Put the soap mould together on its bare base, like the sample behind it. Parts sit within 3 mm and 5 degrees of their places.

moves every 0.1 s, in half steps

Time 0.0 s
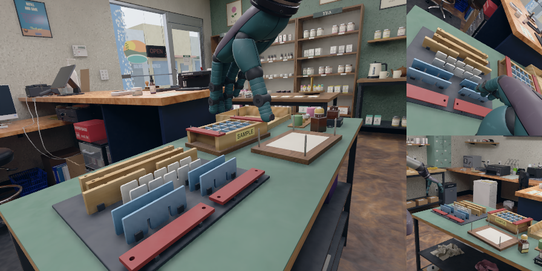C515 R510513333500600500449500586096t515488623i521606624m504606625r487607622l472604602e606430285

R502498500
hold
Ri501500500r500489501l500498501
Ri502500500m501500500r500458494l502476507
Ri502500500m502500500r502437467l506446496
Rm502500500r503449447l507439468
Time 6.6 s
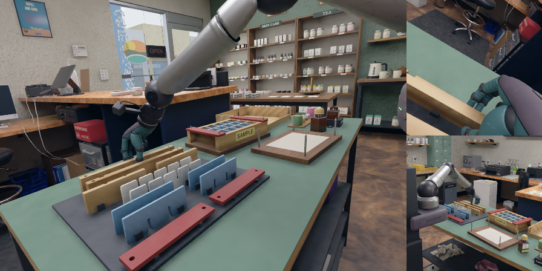C515 R441560410491599490426500567029t515525625i524568625m506569625r490540566l478539560e536462366

R504498501
Rt500506500i500495500m500495500
hold
Rt500506500i500495500m500495500
Rt500505500i500495500m500495500
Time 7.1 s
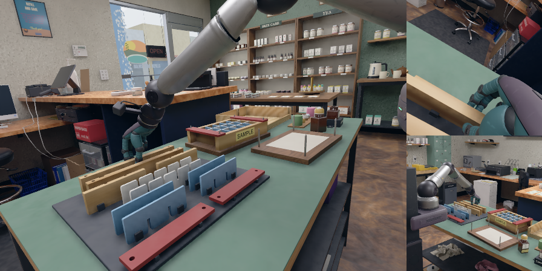C515 R441560411491599490426500567018t515531625i524563625m506563625r490540566l478539560e536462366

Rt500505500i500495500m500495500
Rt500500499i500499500m500497500
Rt500505498i499498499m500498499r500500499
Rt501510496i499496498m500496497r500500497l501500497
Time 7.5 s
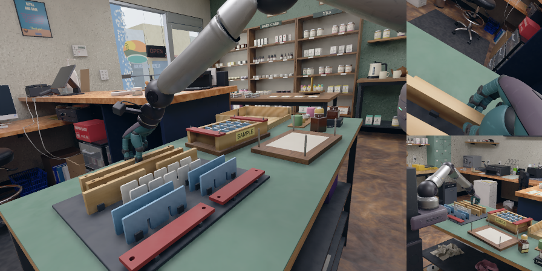C515 R441560411491599490426500567015t515531624i523562625m506561626r490540566l478539560e536462366

Rt501514496i499494498m500495497
Rr500500497
R502496500r500500497l501500498
Rl501500498
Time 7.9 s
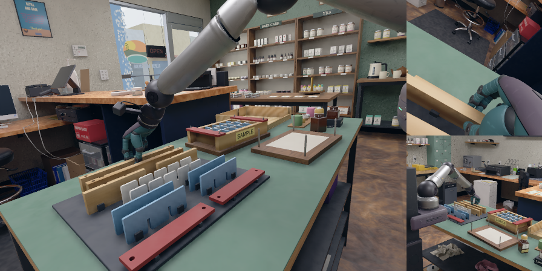C515 R441560411491599490426500567014t515533624i524561625m506562625r490540562l479539556e536462366

Rr500500497l500500498
Rr500500497l500500498
hold
Rr500501497l500501498
hold
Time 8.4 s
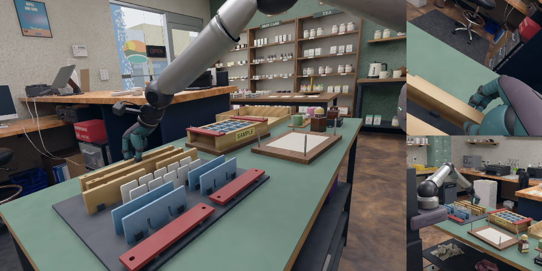C515 R441560411491599490426500567014t515533624i524561625m506562625r490540558l479540553e536462366

R504494501
R506492501t501511497r500501499l500501498
hold
hold
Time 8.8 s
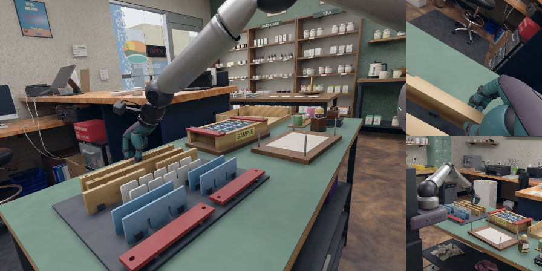C515 R441560411491599490426500567014t515533624i524561625m506562625r490541557l478541551e536462367

Rr499501499l500501500
hold
hold
Rr500501500l501500502
hold
hold
Rl501499502
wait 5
R502478498
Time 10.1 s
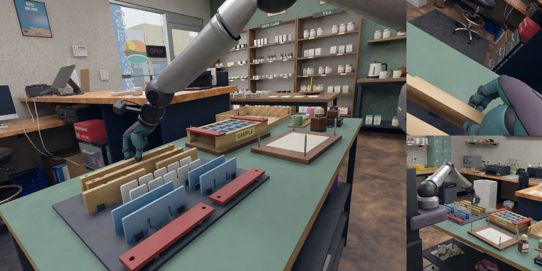C515 R441560411491599490426500567014t515533624i524561625m506562625r490543557l479541554e536461367

R502456498
R502420498
R506392501
R516370504
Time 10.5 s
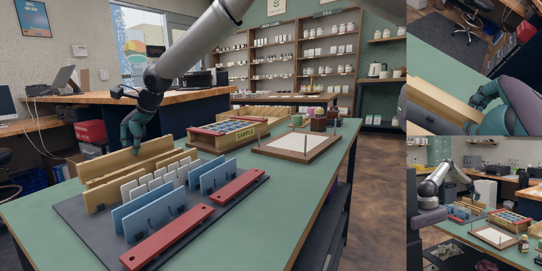C515 R441548411491599490426500567014t515533624i524561625m506562625r490543557l479541554e538455366

R531368507
R565392513
R600428519500502500500
R630462524
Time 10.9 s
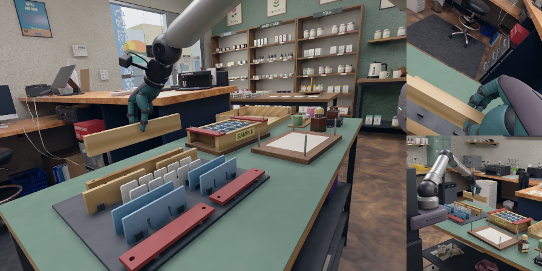C515 R451532413490599490426500568014t515533624i524561625m506562625r490543557l479541554e545439365

R644482527
R648492528500502500500
R650498528
R650498528
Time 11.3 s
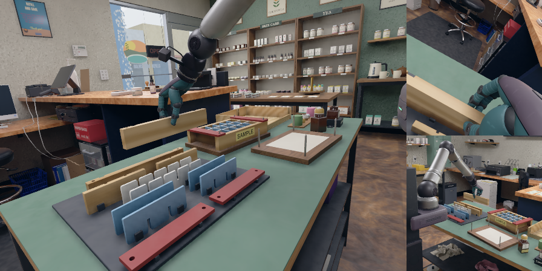C515 R474531417490599490427499569014t515533624i524561625m506562625r490543557l479541554e558425369

R650498528
R650498528498502500500
R648498528
R648498528
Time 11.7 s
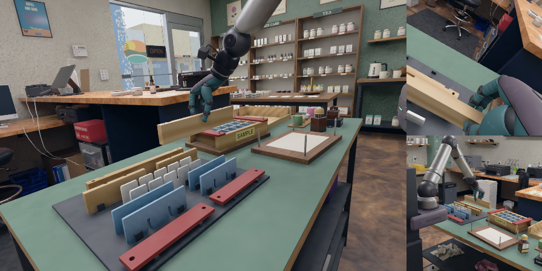C515 R497531421490599490428500569014t515533624i524561625m506562625r490543557l479541554e572415377

R648496528500502498500
R650496528
R650498528500502500500
R650498528
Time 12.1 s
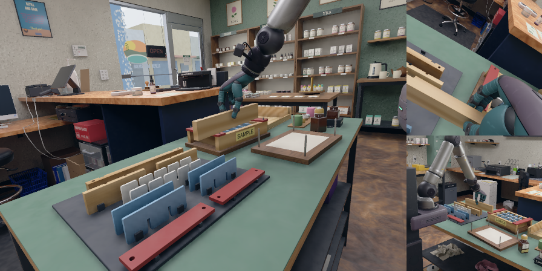C515 R521531426490599490429500570014t515533624i524561625m506562625r490543557l479541554e589410385

R647498530500502500500
R647498530
R648498528
R650498528498502500500
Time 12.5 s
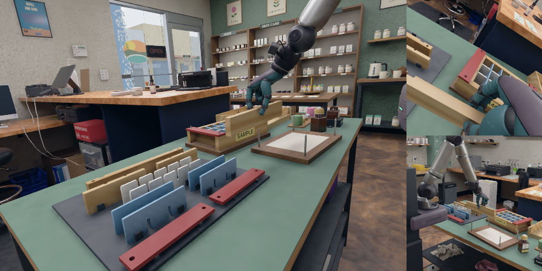C515 R543531430490599490429500570014t515533624i524561625m506562625r490543557l479541554e610408391

R650498528
R649498530
R649498530500504500500
R649498530
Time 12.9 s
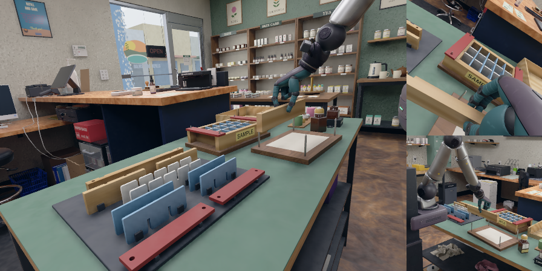C515 R567531435490599490430500571014t515533624i524561625m506562625r490543557l479541554e635410393

R650498528
R650498528
R648498528500502500500
R632498526
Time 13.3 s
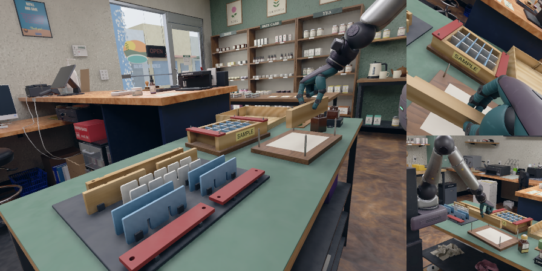C515 R590531439490599490430500572014t515533624i524561625m506562625r490543557l479541554e660417387

R608498521e592538447
R571498512500502500500e549520464
hold
hold
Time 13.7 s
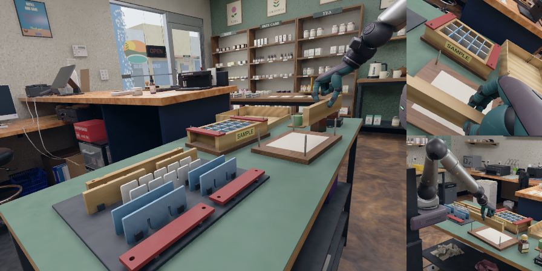C515 R601531441490599490431500572014t515533624i524561625m506562625r490543557l479541554e672422380

hold
hold
R500498500
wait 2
R498502498
hold
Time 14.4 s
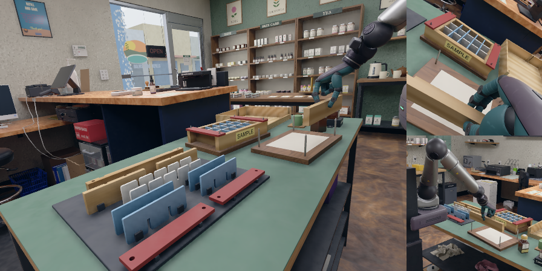C515 R601531441490599490431500572014t515533624i524561625m506562625r490543557l479541554e672422380

hold
hold
R498498500
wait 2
R497518497500500502500
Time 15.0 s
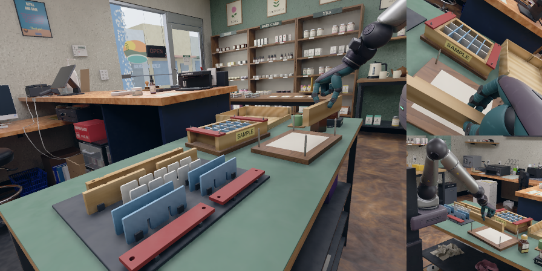C515 R601532441490599490431500572014t515533624i524561625m506562625r490543557l479541554e672422381

R495536497499500504500
R495542497
R498536500
R498526500
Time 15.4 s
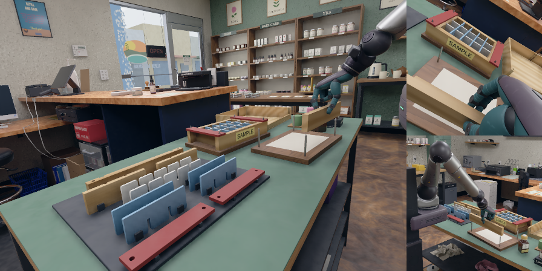C515 R600538441488599490431499572014t515533624i524561625m506562625r490543557l479541554e673425385

R500522500
R500520498
R500518500
R500512498
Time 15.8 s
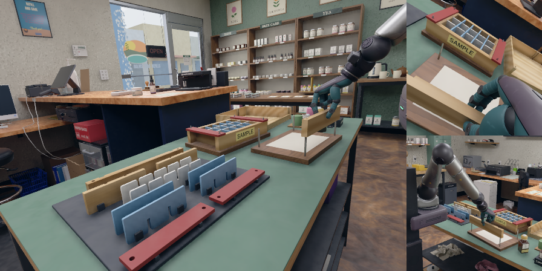C515 R600541441488599490431499572014t515533624i524561625m506562625r490543557l479541554e673427388

hold
hold
hold
hold
R500520500
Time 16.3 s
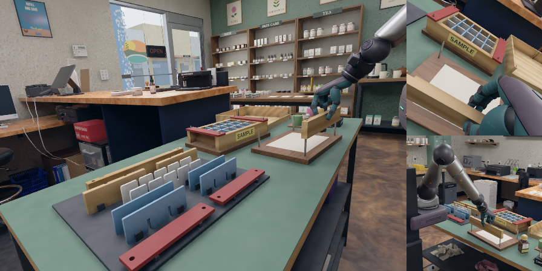C515 R600542441488599490431499572014t515533624i524561625m506562625r490543557l479541554e673427389

R500542500
R500562500
R498570500
R500564498
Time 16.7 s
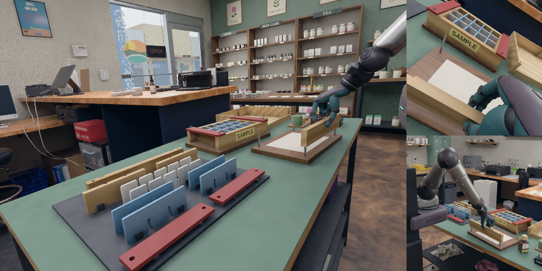C515 R600550441488599490431499572014t515533624i524561625m506562625r490543557l479541554e673432395

R500552498
R500532498
hold
hold
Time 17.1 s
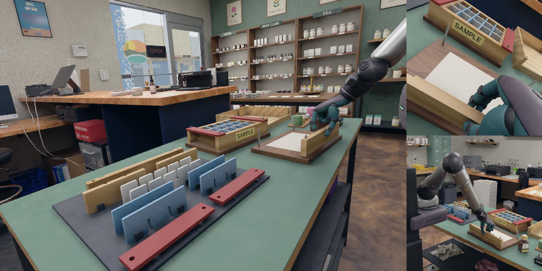C515 R600557441488599490431499572014t515533624i524561625m506562625r490543557l479541554e673437400

hold
hold
hold
R500500498t500506499i500497499m500497499
Rt501500500i500499500m500499500
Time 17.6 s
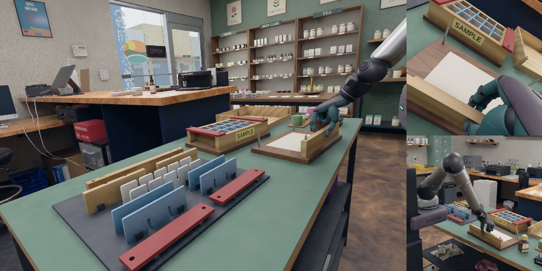C515 R600557441488599490431499572014t515533624i524562625m506562625r490543557l479541554e673437400

Rt500498500i500502500m500502500
Rt500496500i500504500m500504500
Rt500494500i500507500m500507500r500499502l500499501
Ri500505500m500505500r500498504
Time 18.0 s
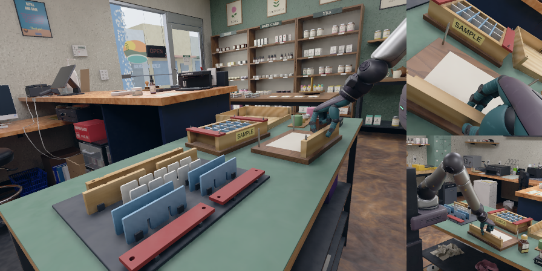C515 R601557441488599490431499572023t515528624i524566625m506566625r490542557l479541554e673437400

Rr500499503l500500502
Rr500497504l500500502
Rr500498504
Rl500500502
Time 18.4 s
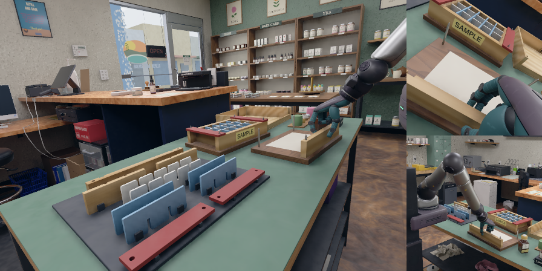C515 R601557441488599490431499572028t515525624i524569625m506569625r490539562l478540556e673437400

Rr500500502
Rl500500502
Rr500501501
Rr500501501
R498494500r500501501l501499501
R498470500r500501501
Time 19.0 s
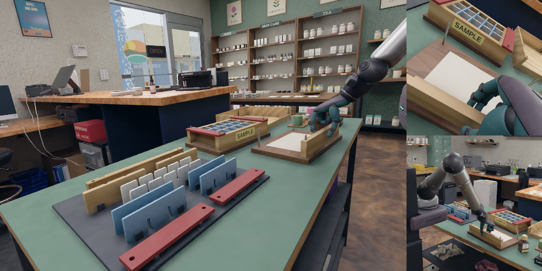C515 R600557441488599490431499572028t515525624i524569625m506569625r490540565l478540559e673437400

R495438497
R475410492r500500501
R448398484
R410420473500498498500
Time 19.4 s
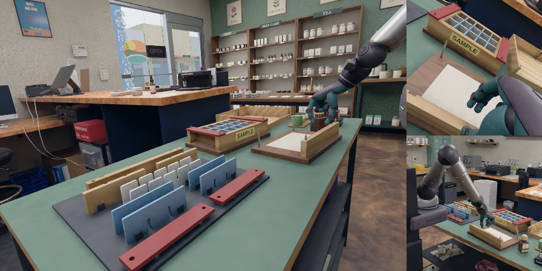C515 R596544440488599490431499573028t515525624i524569625m506569625r490540566l479539560e670428394

R379452466503498497500
R357480461503498497500
R349492459503498497500
R350496457503498497500
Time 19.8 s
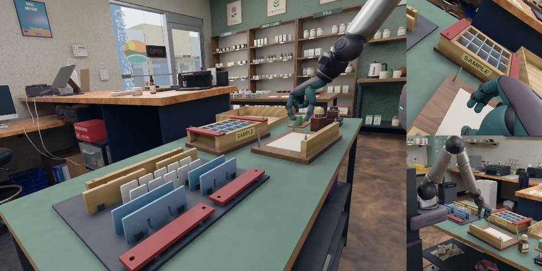C515 R574540435491599491430500572028t515525624i524569625m506569625r490540566l479539560e646416398

R350498457505498497500
R348498457
R346498457505498497500
R346496455
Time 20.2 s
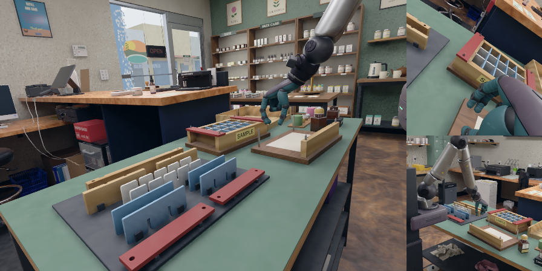C515 R551540429493599492430500571028t515525624i524569625m506569625r490540566l479539560e617411399

R347496453505496497500
R349496453
R348498455505496497500
R348498455
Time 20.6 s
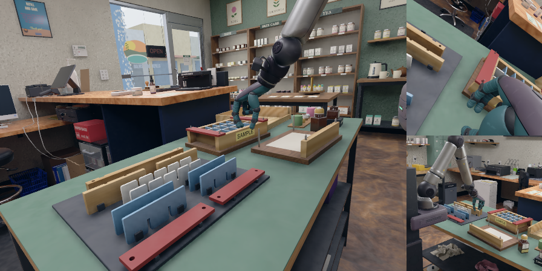C515 R527540422494600494429500570028t515525624i524569625m506569625r490540566l479539560e592411390

R346498455505496497500
R347498453
R347496453505496497500
R349496453
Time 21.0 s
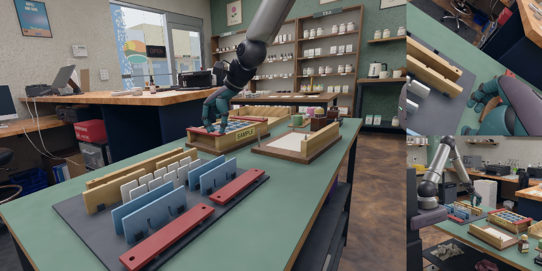C515 R502540416496600495428501569028t515525624i524569625m506569625r490540566l479539560e570416374

R348496455505498497500
R348496455
R348494455505496497500
R348494455
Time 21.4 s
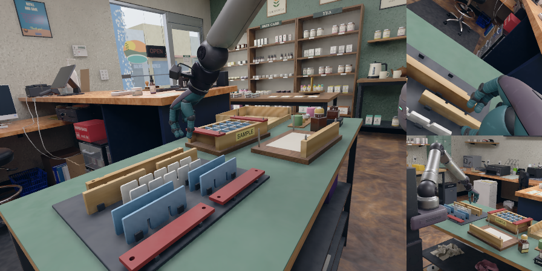C515 R478540410498600497427501569028t515525624i524569625m506569625r490540566l479539560e552428351

R350496457507496497500e427622407
R356508459e434628431
R368522459504498499500e441628454
R400544469
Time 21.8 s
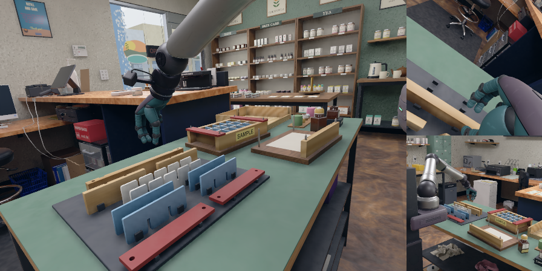C515 R455542403500600499426501568028t515525624i524569625m506569625r490540566l479539560e541447339

R437560479502498500500
R470550489
R489530495
hold
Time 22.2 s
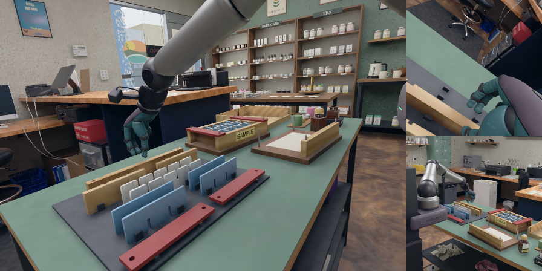C515 R449549401500600500426500567028t515525624i524569625m506569625r490540566l479539560e536459338

hold
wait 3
R504498501
R506496501
hold
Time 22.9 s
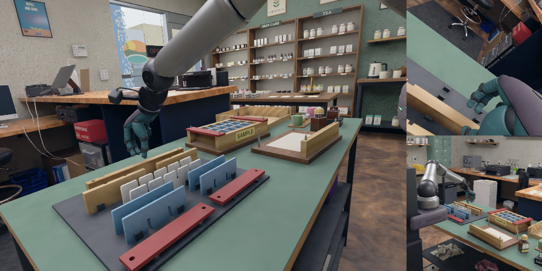C515 R449549401500600500426500567028t515525624i524569625m506569625r490540566l479539560e536459338

R506496501
hold
hold
R504520501
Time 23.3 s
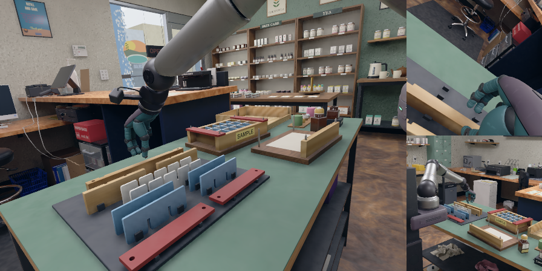C515 R449549402500600500426500567028t515525624i524569625m506569625r490540566l479539560e536458338

R503544503
R503560503
R503558503500502500500
R504538501
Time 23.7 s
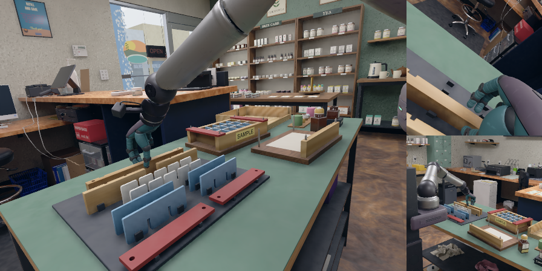C515 R449558402500600500426500567028t515525624i524569625m506569625r490540566l479539560e535463339

R504520501
hold
hold
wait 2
Rt500505500i500495500m500495500
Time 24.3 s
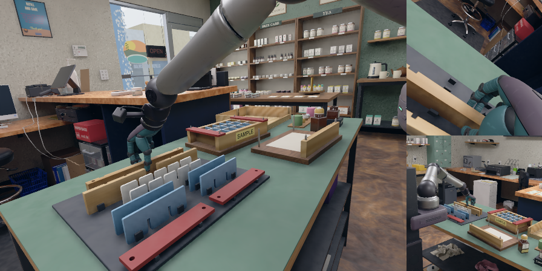C515 R449560402500600500426500568028t515525624i524569625m506569625r490540566l479539560e534465340

hold
Rt500505500i500495500m500495500
Rt499504500i500494500m500495500
Rt499504500i500495500m500495500
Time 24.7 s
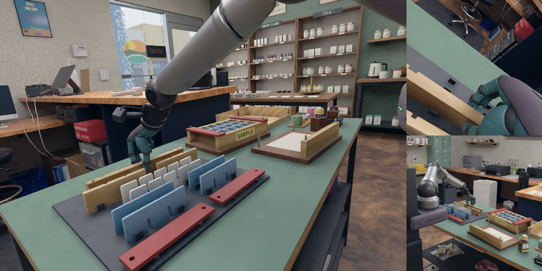C515 R449560402500600500426500568017t515531624i524563626m506563625r490540566l479539560e534465340

Rt500504500m500495500
Rt501505499i499498499m500499499
Rt501510497i499496498m500497498r500500497l500500498
Rt501514495i499494498m499495497
Rr500500497l501500497
